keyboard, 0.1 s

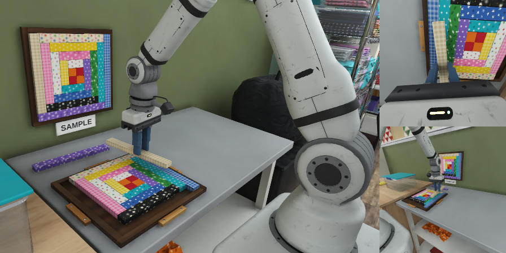R -103 367 719, 0 100 1, -52 1 -85, 24. Base. Camera 434, 4 37 93, 100 -9 0

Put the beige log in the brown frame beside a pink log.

> a10 r3 s24 e1 x5
